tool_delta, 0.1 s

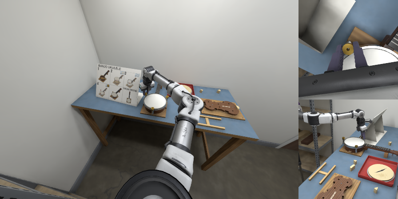R -30 514 664, -12 97 21, 87 0 50, 22. Base. Camera 606, 0 66 75, 100 0 0

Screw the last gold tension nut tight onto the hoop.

R500499500488501545515 B500500500
